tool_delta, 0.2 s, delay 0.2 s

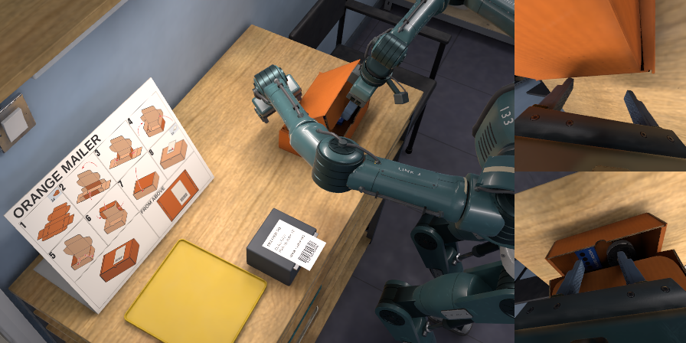R 235 1032 954, -23 96 13, -53 -2 -85, 60. L 62 1078 991, 15 88 45, -82 36 -43, 90. Base. Camera 1143, 0 81 59, 100 0 0

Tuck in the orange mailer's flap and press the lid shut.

R514511506490501522500 L508499482513492500500 B500500500
